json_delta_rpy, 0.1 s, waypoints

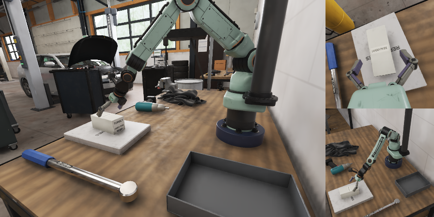R 478 201 109, 64 -5 -77, -8 -100 0, 92. Camera 12 616 305, 44 -84 -31, -89 -46 -4

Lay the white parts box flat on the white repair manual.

{"arm": {"position": {"x": -19.1, "y": 0.9, "z": 53.0}, "rotation": {"roll": 0.5, "pitch": 0.0, "yaw": -0.7}}}
